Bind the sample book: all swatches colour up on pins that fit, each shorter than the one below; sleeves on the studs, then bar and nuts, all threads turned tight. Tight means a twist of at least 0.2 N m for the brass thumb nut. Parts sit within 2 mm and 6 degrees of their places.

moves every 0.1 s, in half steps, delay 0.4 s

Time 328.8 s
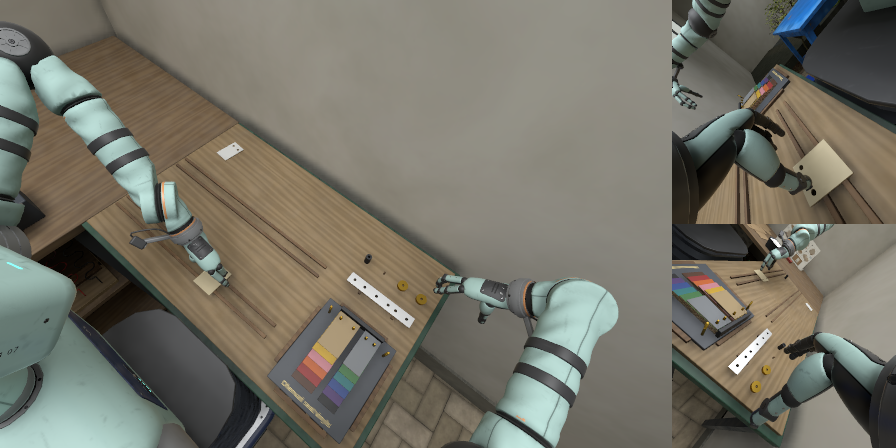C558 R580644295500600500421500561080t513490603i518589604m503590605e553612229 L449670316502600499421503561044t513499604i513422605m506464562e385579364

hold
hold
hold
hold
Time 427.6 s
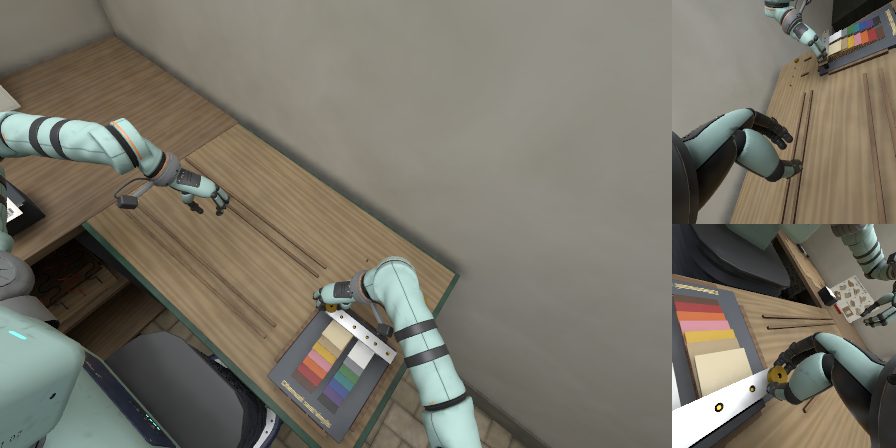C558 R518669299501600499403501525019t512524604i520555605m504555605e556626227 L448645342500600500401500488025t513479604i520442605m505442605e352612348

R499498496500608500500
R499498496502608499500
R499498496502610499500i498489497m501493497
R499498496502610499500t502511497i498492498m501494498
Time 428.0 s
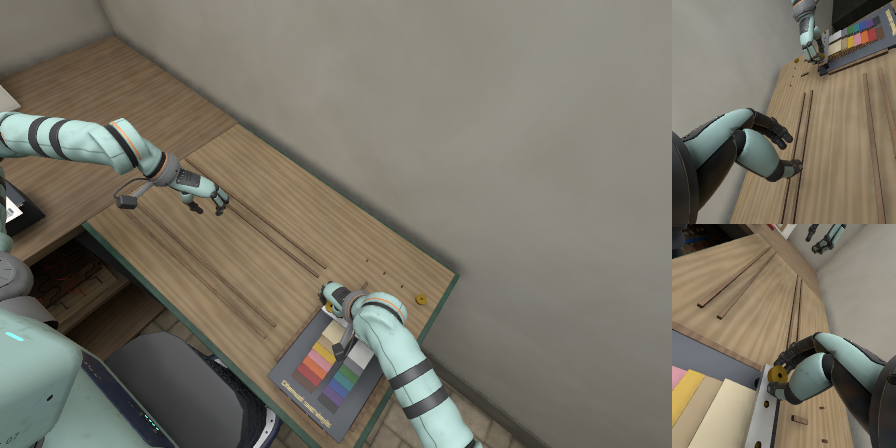C558 R518669299501600499453502588018t512524604i520555605m504555605e559621213 L448645342500600500401500488025t513479604i520442605m505442605e352612349

R499498498501610497500t501504499i499497499m500498499
R497496499501602497500t500499500i500500499m499500500
R497496499500562496500t500499500i500501500m499501500
R499496498499512496500t500498500i500502500m499502500
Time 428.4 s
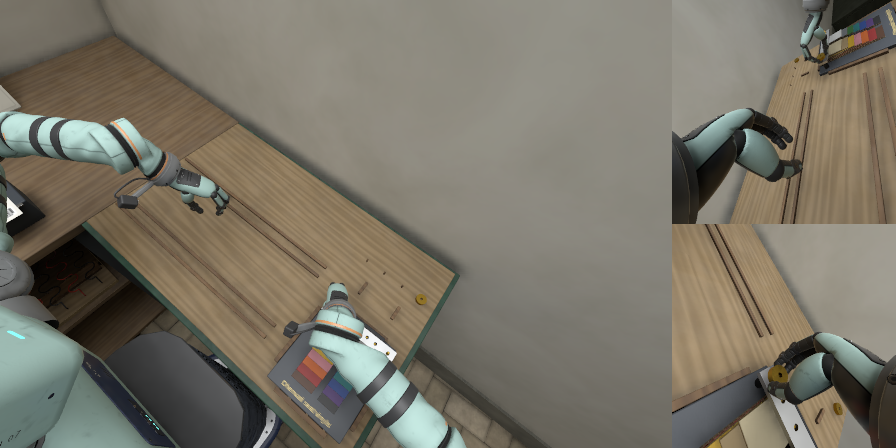C558 R517669299499600499533501595018t512524604i520556605m505556605e558621217 L448645342500600500401500488025t513479604i520442605m505442605e352612349

R500498496497458499500t501498500i500502500m500502500
R500498496498414501500t501496500i500503500m500504500
R502498495500394500500i500503500
R503498497502390499500t500498500m500503500
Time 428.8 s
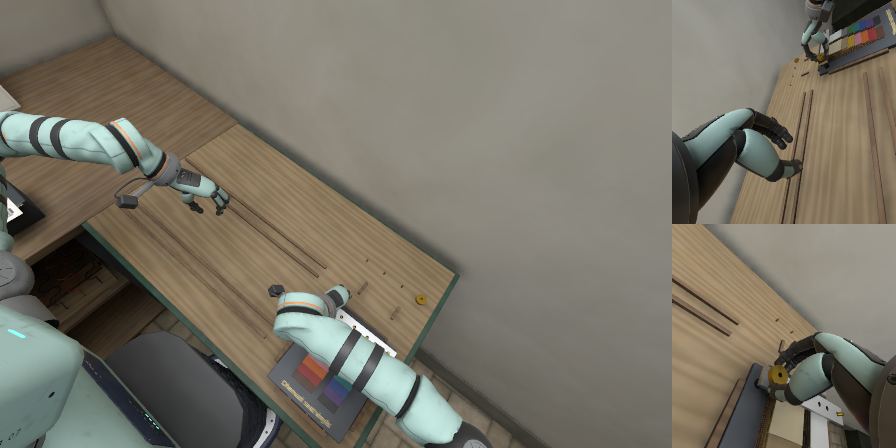C558 R517669299500600500579500562022t511522604i520557605m504557605e555619234 L448645342500600500401500488025t513479604i520442605m505442605e352612349

R501498497503390501500t500499500m500501500
R500496500503392501500m501500500
R503496501503392501500t501499501
R503496501501392502500
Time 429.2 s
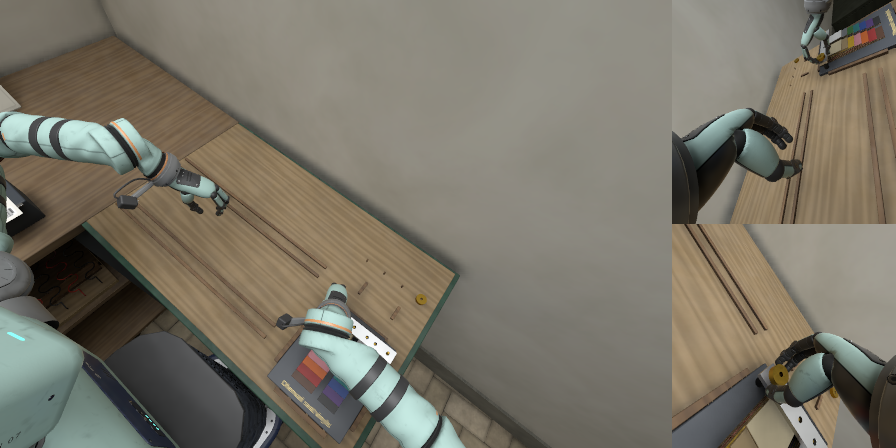C558 R517669298500600498527502596029t512519604i520560605m504561605e558623221 L448645342500600500401500488025t513479604i520442605m505442605e352612349

R501496502501392502500
R500496500501392502500
R497496499499390503500
R497496499499390503500
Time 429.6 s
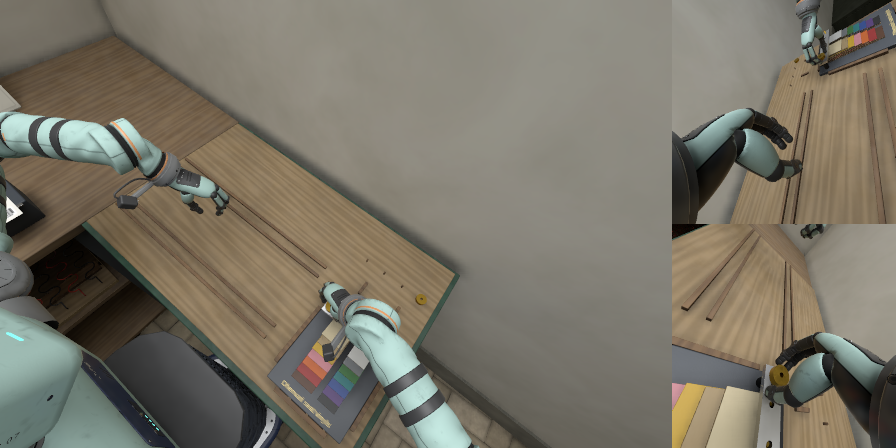C558 R518670298501600499448502585030t512518604i520561605m505561605e559620212 L448645342500600500401500488025t513479604i520442605m505442605e352612349

R497496499500390500500
R497496499500398500500t500504500i500497500m500497500
R498496501500436500500t500506500i500495500m500495500
Rt500506500i500495500m500495500
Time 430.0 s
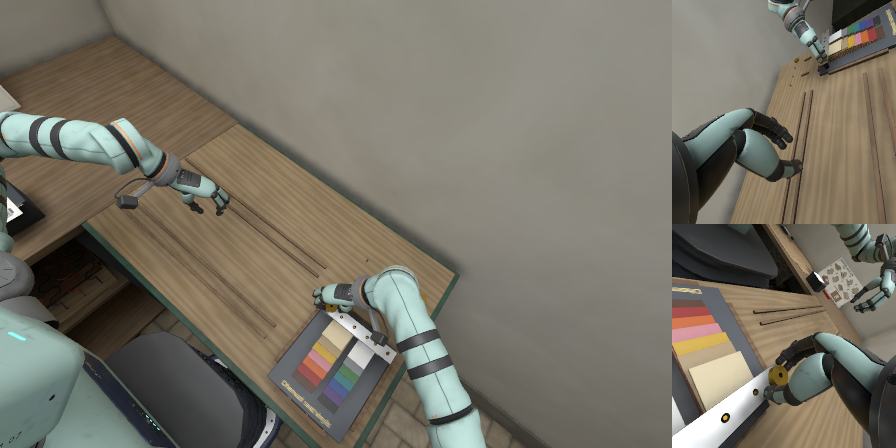C558 R518669298500600500402500521031t513518605i520561605m505561605e557624224 L448645342500600500401500488025t513479604i520442605m505442605e352612349

R499498496499496498500i500495500m500495500
Rt500505498i500499499m500499499
Rt501509497i499497499m500498499
Rt501512496i499497499m500497498
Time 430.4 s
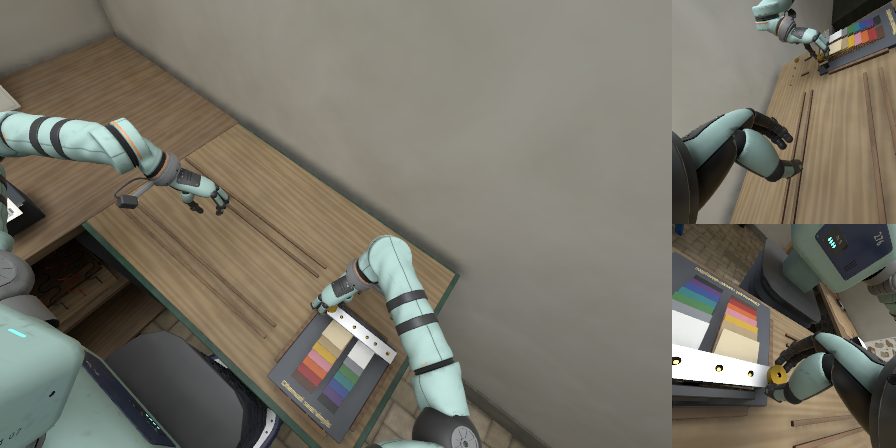C558 R518669299499600501407500463024t513521605i520558605m505558605e553623239 L448645342500600500401500488025t513479604i520442605m505442605e352612349

Rt501513496i499496499m500496498
Rt501514496i499495499m500495498
Rt502515495i499494498m500494498
Rt502517495i499493498m500493498
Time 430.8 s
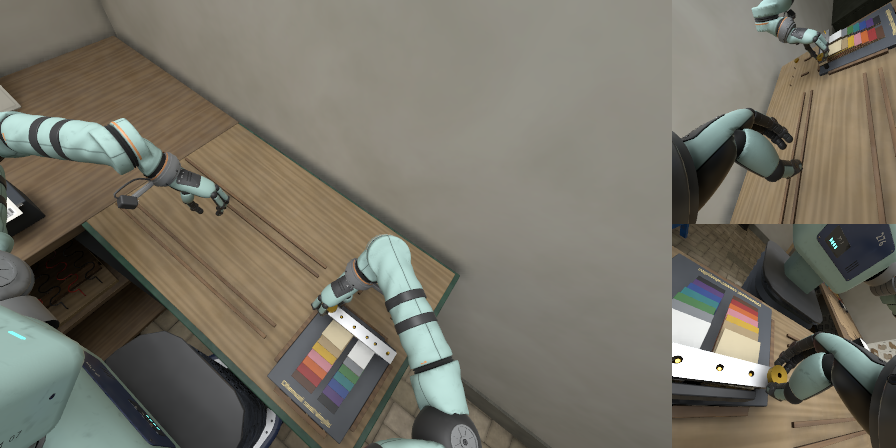C558 R518669299500600500407500462021t513523604i520556605m505556605e553623240 L448645342500600500401500488025t513479604i520442605m505442605e352612349

R499496496500508500500
R499496496500546500500i499493498
R499496496500586500500m499492497
R499496496500604500500t502518494
R499496496502608499500
R499496498502608499500
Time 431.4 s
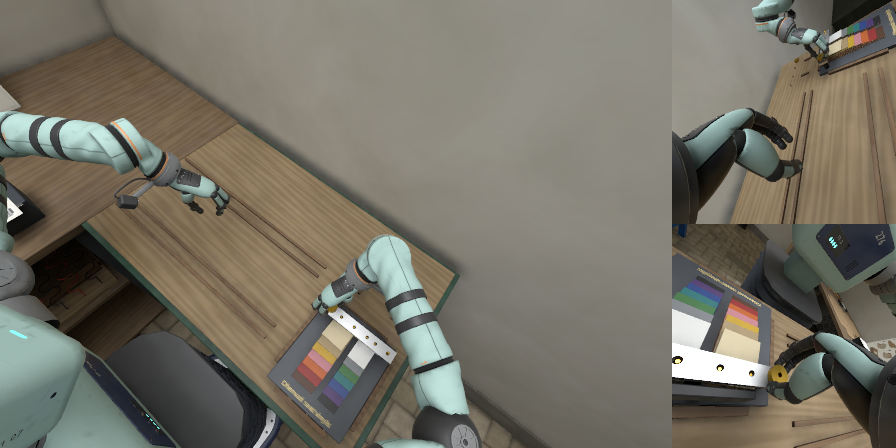C558 R518669299500600500406500465019t513524604i520555605m506556605e553623239 L448645342500600500401500488025t513479604i520442605m505442605e352612349

R499496498503608501500
R499498498503608501500
R499498498501608502500
R499498498500608500500
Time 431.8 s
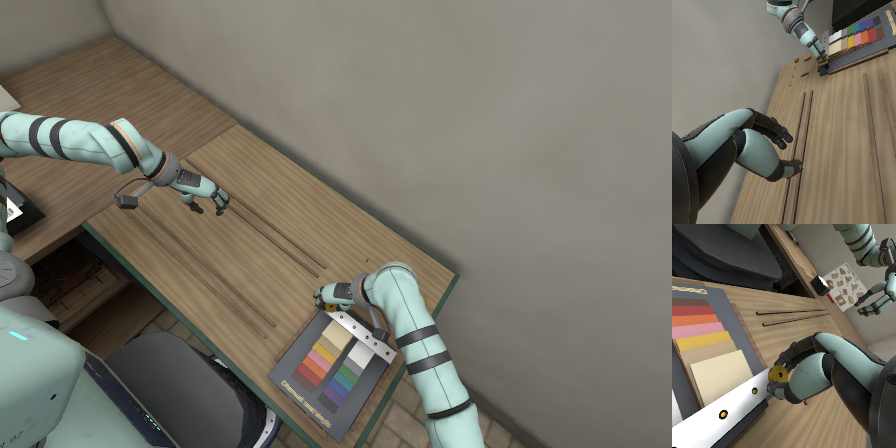C558 R518669299501600499407502536019t512524604i520555605m505556605e557624223 L448645342500600500401500488025t513479604i520442605m505442605e352612348

R499498498502608499500
R499496498504610499500t501516495i499492498
R500496500502610499500t501512497i499494499m500494498
R500496500502610499500t500504499i500498499m500498499
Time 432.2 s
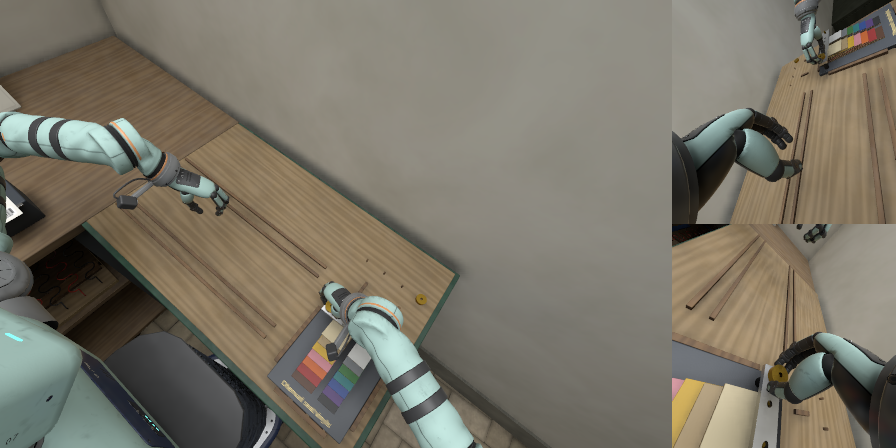C558 R518669298500600498462502593018t513525604i520556605m505556605e559619212 L448645342500600500401500488025t513479604i520442605m505442605e352612349

R500496500501602497500t500500499i500501500m500501500
R500496500500562496500t500499500i500502500m500501500
R499496498499512496500t500499500i500502500m500502500
R500496496499458498500t500499500i500503500m500503500
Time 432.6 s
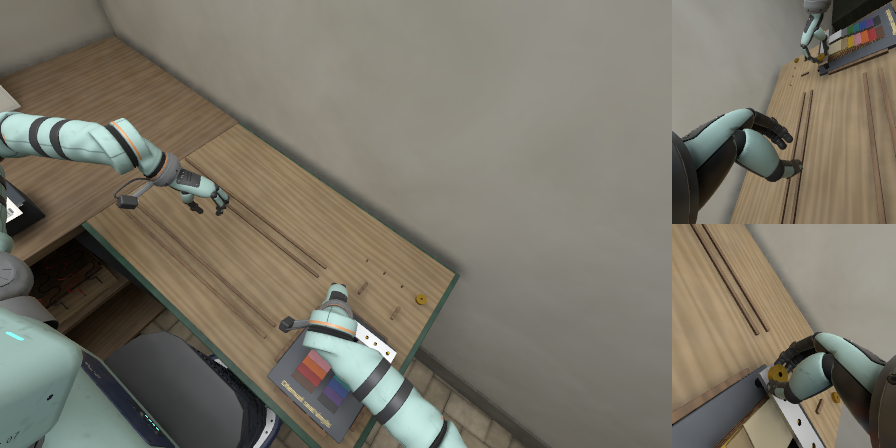C558 R517669299499600499542501591019t513524604i520556605m505556605e558620221 L448645342500600500401500488025t513479604i520442605m505442605e352612349

R502498495500414500500t501498500
R502498495500394500500i500501500
R503498497500390500500t500499500
R501498497501390502500t500498500
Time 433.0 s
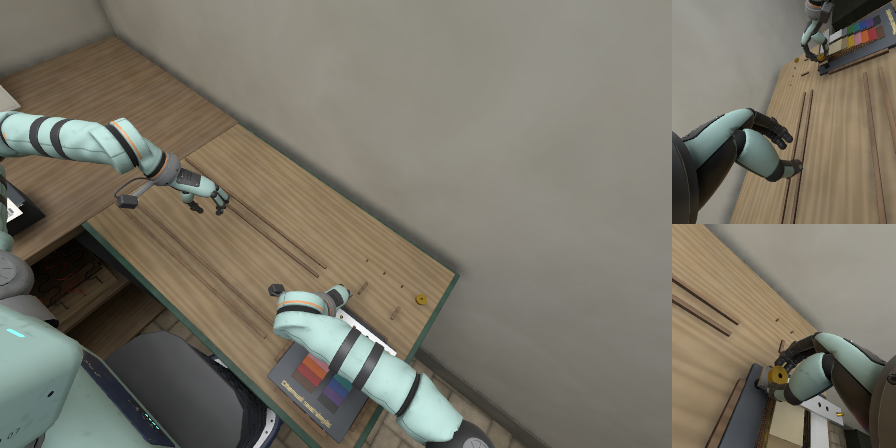C558 R517669299500600500578501563023t512522604i520557605m505558605e555618234 L448645342500600500401500488025t513479604i520442605m505442605e352612349

R502496499503392501500
R503494501503392503500
R503494501503392503500i500501500
R501496502503392501500
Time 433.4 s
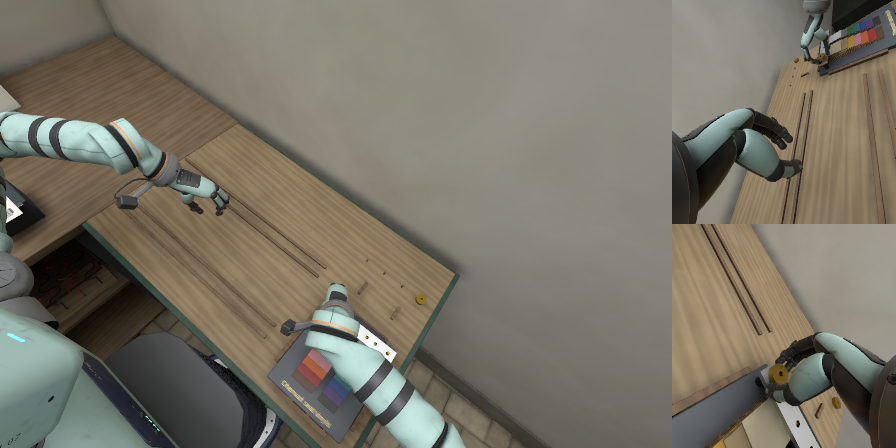C558 R517670298500600498517502599027t513520604i520560605m505560605e558621217 L448645342500600500401500488025t513479604i520442605m505442605e352612348

R498496501501392502500
R498496501499390503500t500499500
R498496501500390500500t500502500i500499500m501498500
R497496499500390500500t500504500i500496500m501496500
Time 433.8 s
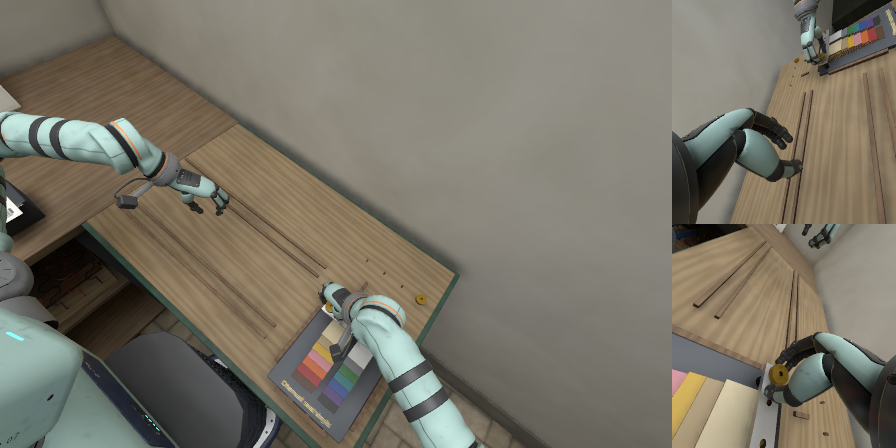C558 R518669298501600499440501580028t513519604i520560605m505560605e559619213 L448645342500600500401500488025t513479604i520442605m505442605e352612349

R497496499498398501500
R498496501500436500500t500504500m500496500
Rt500498500i500497500m500501500
R500496496499496498500t500504499i499499500m500498499
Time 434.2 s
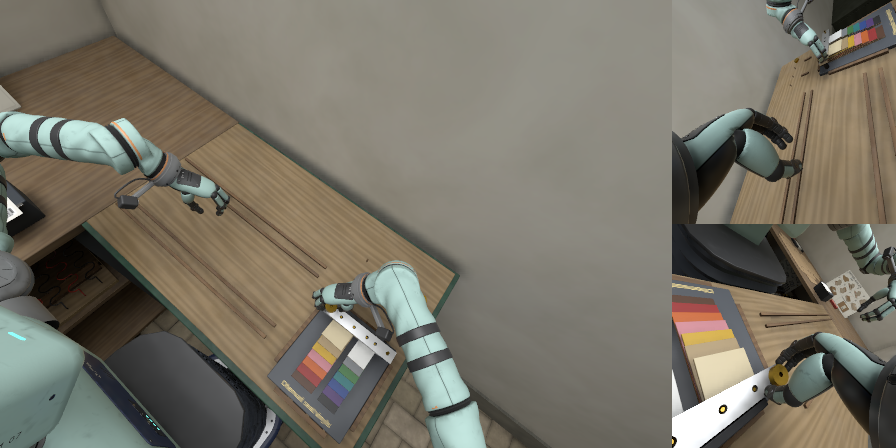C558 R518670299501600500401501510029t513519604i520560605m505560605e556623228 L448645342500600500401500488025t513479604i520442605m505442605e352612349

R500496496t500509498i499496499m500496499
R499498498500508500500t501513497i499495499m500494498
R499498498500546500500t501511497
R499498496500586500500t501512497i499494499m499494498
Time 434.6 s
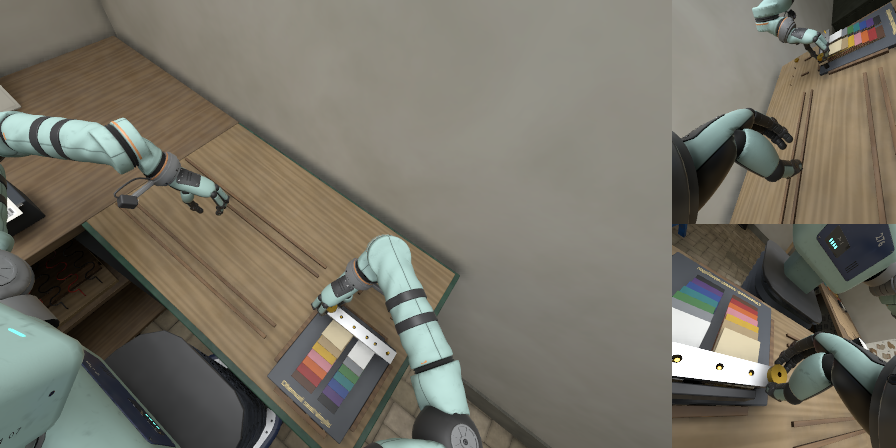C558 R518669299500600501407500463022t513522604i520557605m506557605e553623239 L448645342500600500401500488025t513479604i520442605m505442605e352612349

R500498494500604500500t501513496i499493498m499494498
R500498494500608500500t502515496i499493498m499493498
R500498496502608499500t503517495i499492498
R499498496503608501500m500492498
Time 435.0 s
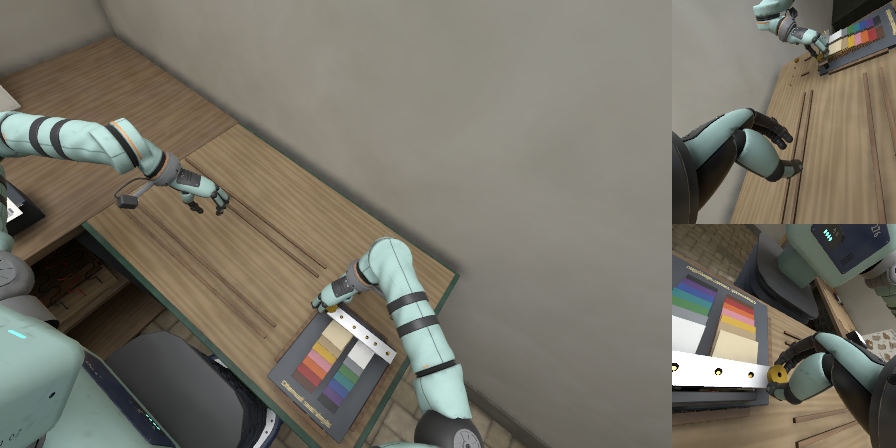C558 R518669299500600500403500477020t513524604i520556605m506556604e554623236 L448645342500600500401500488025t513479604i520442605m505442605e352612349

R499498496503608501500t504516495m500492497
R499498496500608500500
R496498495500608500500
R497498497502608499500
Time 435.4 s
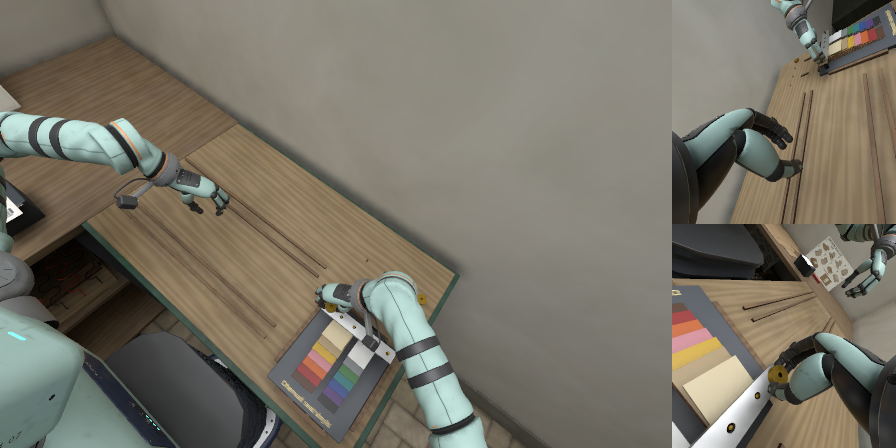C558 R518669299501600499416502554018t511524604i520556605m505555605e558622219 L448645342500600500401500488025t513479604i520442605m505442605e352612348

R497498499502608499500
R497498499502610499500t503512497i499493498m500494498
R497498499502610499500t501504499i500498499m500498499
R497498499501600497500t499500500i500501500m500501500
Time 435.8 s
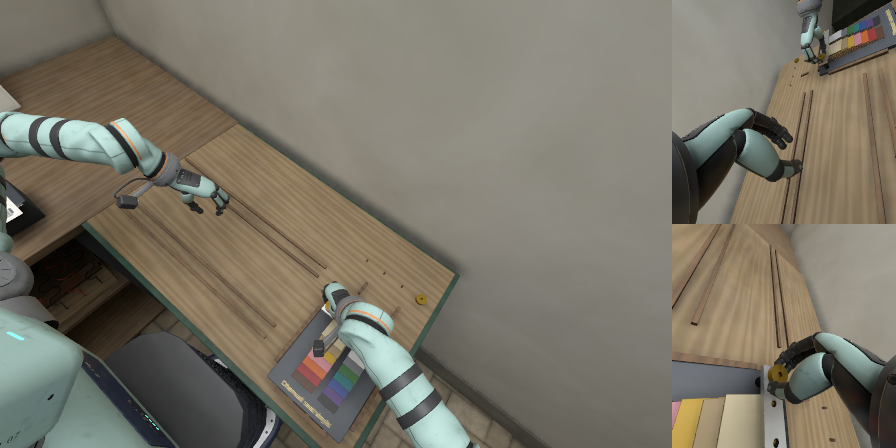C558 R518669298501600498482502598018t512525604i520556605m505556605e559617213 L448645342500600500401500488025t513479604i520442605m505442605e352612349

R498496501500562496500t499499500i500501500m500502500
R500496500499514496500t500498500i500502500m500502500
R501498497499458498500t501498500i500503500m500502500
R500498496500414500500t501497500i500503500m500503500
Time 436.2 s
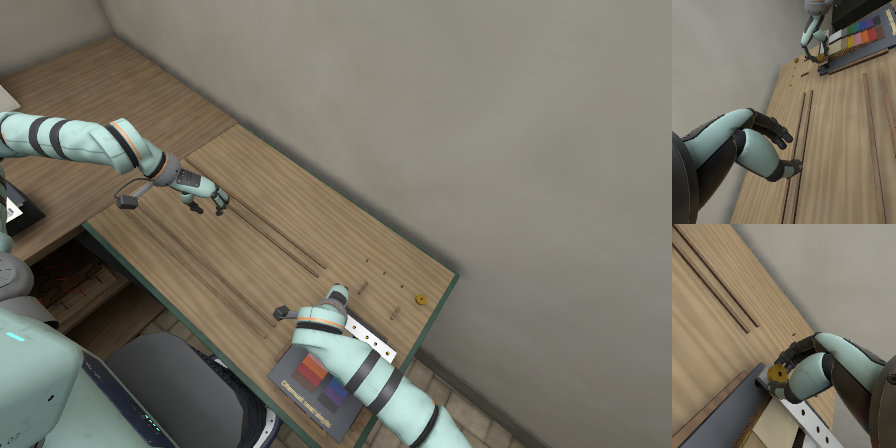C558 R517669298498600499560501580019t512524604i520557605m505556605e557619227 L448645342500600500401500488025t513479604i520442605m505442605e352612349

R502498495500396500500
R503498497500390500500t500499500
R501498497500390500500t501499500
R500496500503392501500t501498500
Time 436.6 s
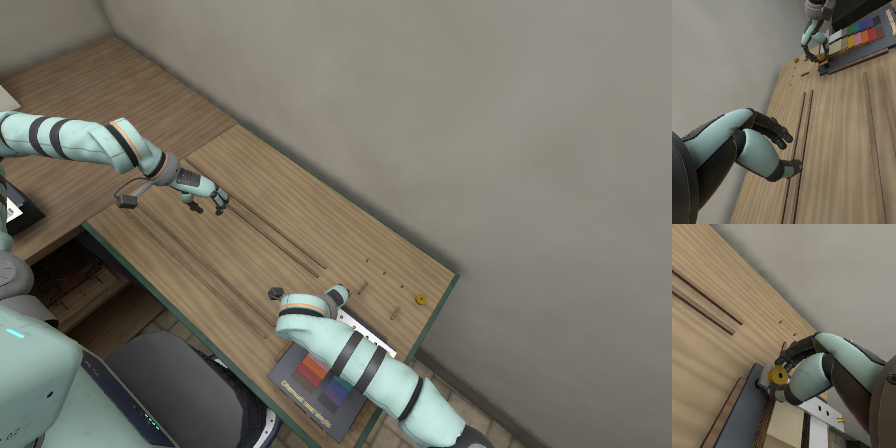C558 R517669299499600499570501572024t511522604i520559605m505558605e556619231 L448645342500600500401500488025t513479604i520442605m505442605e352612349

R501496502503392503500
R503496501501392504500
R503496501501392502500
R500496500501390502500
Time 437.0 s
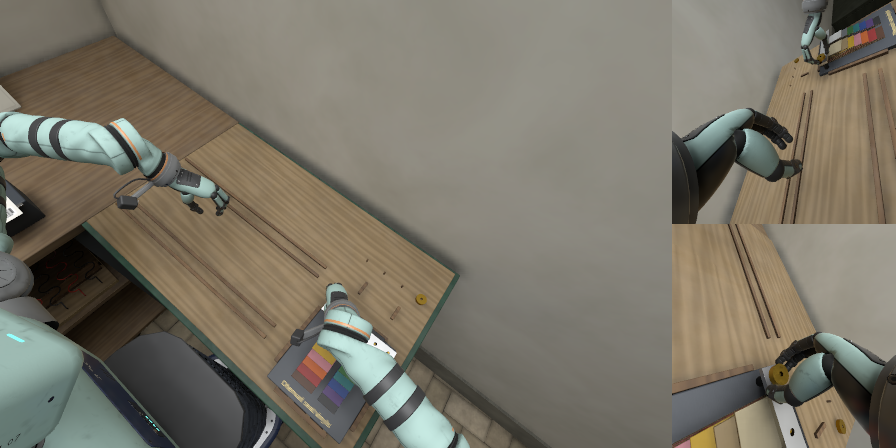C558 R517670298501600498497502600028t512520604i520561605m505560605e559619214 L448645342500600500401500488025t513479604i520442605m505442605e352612349

R497496499501390502500
R496496500499390503500t500502500i500498500m500498500
R497496499498390501500t500504500i500495500m500496500
R497496499500398500500
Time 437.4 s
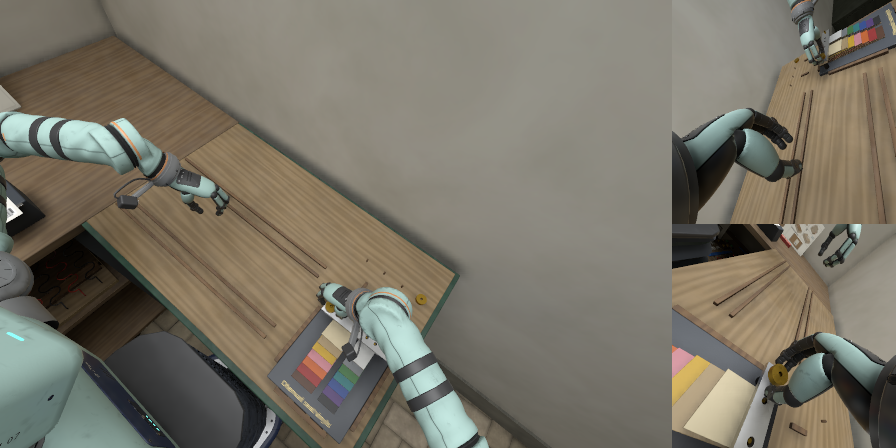C558 R518670299501600499425501566030t512518604i520561605m505561605e559620216 L448645342500600500401500488025t513479604i520442605m505442605e352612349

R497496499500436500500t500504500i500495500m500496500
Rt500503500i500499500m501501500
R499496498499496498500t500501500i499499500m501500500
R501498497t501506499i499497499m500498499
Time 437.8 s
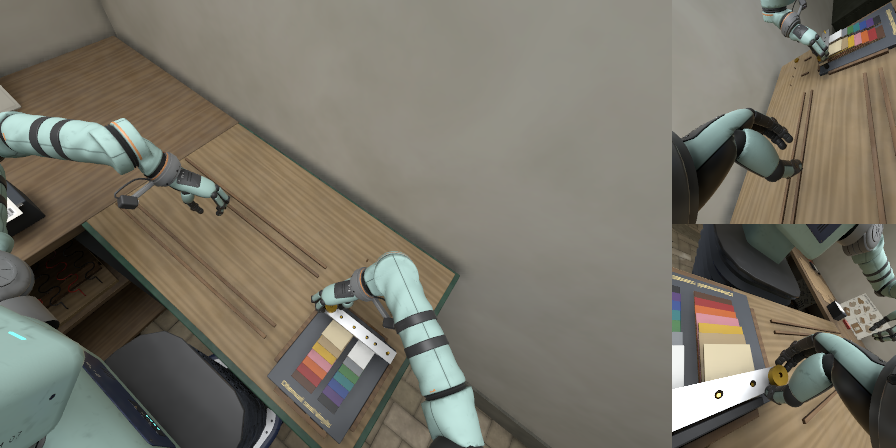C558 R518670299500600500401500490027t512519604i520559605m505559605e555623233 L448645342500600500401500488025t513479604i520442605m505442605e352612349

R501498497500508500500t501509498i499495499m500495499
R499498498500546500500
R499498496499586498500t501509497i499494498
R500498496500604500500t500510497i499494498m499495498
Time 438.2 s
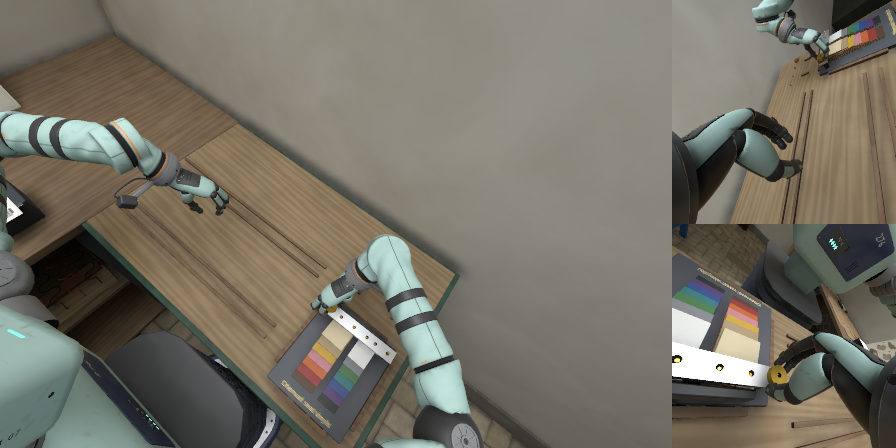C558 R518669299500600500407500462023t513522604i520557606m506558605e553622240 L448645342500600500401500488025t513479604i520442605m505442605e352612349

R500498496503606501500t501512496i499493498
R501498497502608499500t501514496i499493498m499494498
R501498497500608500500t502515496i499492498m500493498
R499498498503608501500
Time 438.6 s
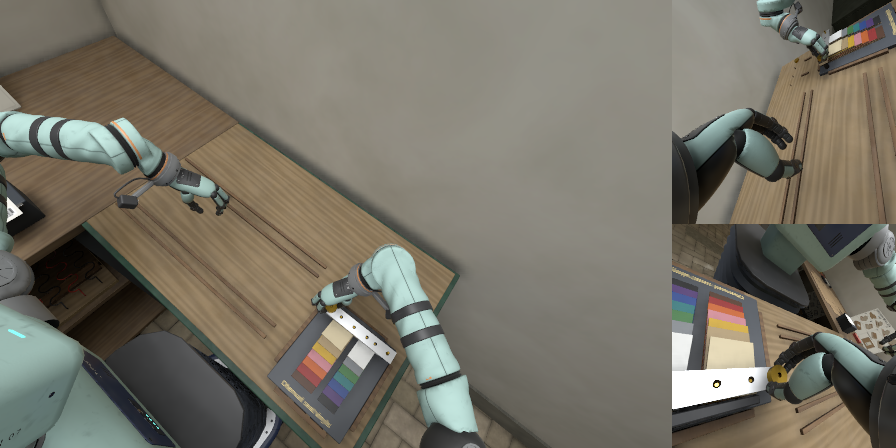C558 R518670299501600500400501496020t513523604i520556605m506556605e555623232 L448645342500600500401500488025t513479604i520442605m505442605e352612349

R499498496502608499500m500492497
R499498496500606500500t501515495
R499498498501608502500
R499498498502610499500
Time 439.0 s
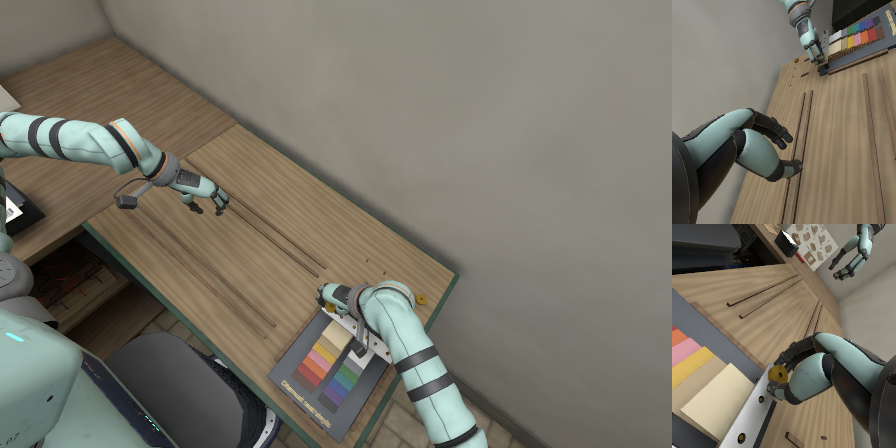C558 R518670299501600499429502570019t512524604i520555605m505556605e559620216 L448645342500600500401500488025t513479604i520442605m505442605e352612349

R499498498501610497500t501511497i499494498m500494498
R499498498501608497500t501504499i500498499m500498499
R499498498501600497500t500499500i500501500m500501500
R499496498499562496500t500499500i500501500m500501500
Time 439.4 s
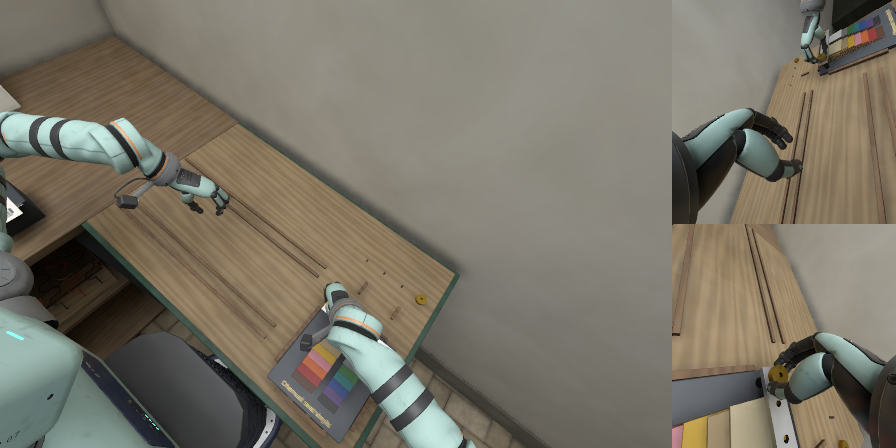C558 R517670299499600498502502600019t512525604i520555605m505556605e559617214 L448645342500600500401500488025t513479604i520442605m505442605e352612349

R499496498499512496500t500498500i500502500m500502500
R501498497499458498500t500498500i500503500m500502500
R502498495500414500500t500497500i500503500m500503500
R502498495500394500500m500502500
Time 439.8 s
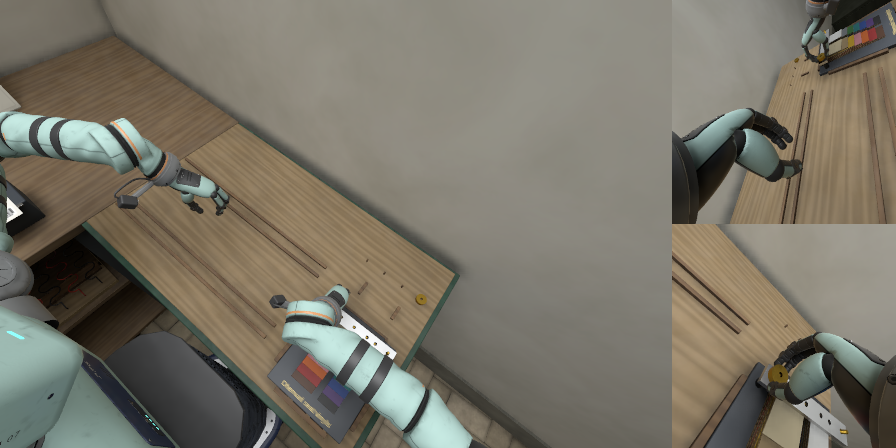C558 R517670299498600500574501568020t512524604i521556605m505557605e556618232 L448645342500600500401500488025t513479604i520442605m505442605e352612349

R503498497499390498500m500501500e512488418
R501498497500390500500t501498500i499501500
R502496499501390502500
R503496501503390501500
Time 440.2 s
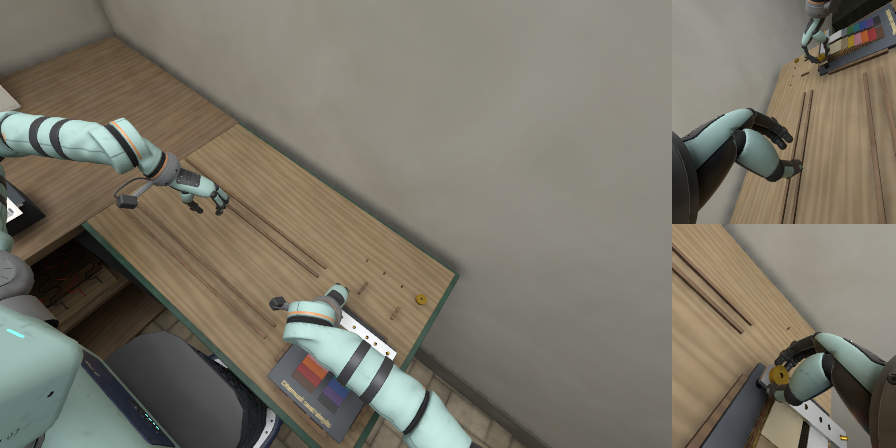C558 R517670299499600499556501583026t512521604i521559605m505560605e557620226 L448645342500600500401500488025t513479604i520442605m505442605e352612349

R503494501503392503500
R501496502501394504500t500499500
R498496501501392502500
R497496499501390502500
